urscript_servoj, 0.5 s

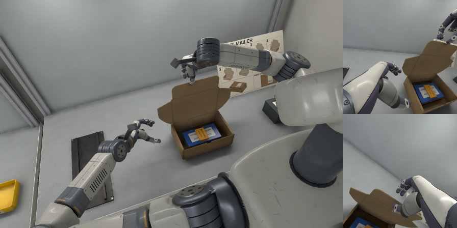R joints 89 11 -70 95 48 -101 72, 581 38 320, 9 -1 -100, 100 0 9, 29, tips 15 25 125, 24 69 125, 6 69 125, -10 41 66, -22 39 60. L joints 39 83 -57 121 94 -18 43, 486 228 174, 3 -79 -62, -100 -3 -2, 79, tips 15 0 124, 24 -93 126, 7 -94 125, -10 -40 66, -21 -39 60. Torso joints 672. Base. Camera -62 303 868, 65 -18 -74, -33 -94 -5
servoj([1.5593, 0.1984, -1.2194, 1.6565, 0.8460, -1.7650, 1.2526]) # right
rq_move(178) # right
set_thumb([0.015, 0.025, 0.125]) # right
set_index([0.024, 0.069, 0.125]) # right
set_middle([0.006, 0.069, 0.125]) # right
set_ring([-0.010, 0.041, 0.066]) # right
set_little([-0.022, 0.039, 0.060]) # right
servoj([0.6851, 1.4438, -0.9942, 2.1059, 1.6477, -0.3146, 0.7518]) # left
rq_move(45) # left
set_thumb([0.015, 0.000, 0.124]) # left
set_index([0.024, -0.093, 0.126]) # left
set_middle([0.007, -0.094, 0.125]) # left
set_ring([-0.010, -0.040, 0.066]) # left
set_little([-0.021, -0.039, 0.060]) # left
set_torso([0.672])
set_base([0.000, 0.000, 0.0000])

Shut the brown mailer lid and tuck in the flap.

servoj([1.5265, 0.2107, -1.3099, 1.6786, 0.8193, -1.6918, 1.3195]) # right
rq_move(177) # right
set_ring([-0.010, 0.041, 0.067]) # right
set_little([-0.021, 0.039, 0.060]) # right
servoj([0.6416, 1.4555, -0.9729, 2.0714, 1.9129, -0.2712, 0.5073]) # left
rq_move(46) # left
set_index([0.023, -0.094, 0.126]) # left
set_ring([-0.010, -0.040, 0.065]) # left
set_base([0.000, 0.000, -0.0001])
